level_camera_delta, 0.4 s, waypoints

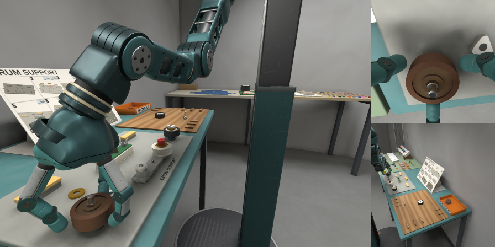R -144 202 225, 0 100 0, 80 0 59, 68, tips 0 -42 150, 37 21 149, -37 21 149. Base. Camera 234, 0 28 96, 100 1 0

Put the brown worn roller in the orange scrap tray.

R500500500500500500489t500505493i495497492m505497492
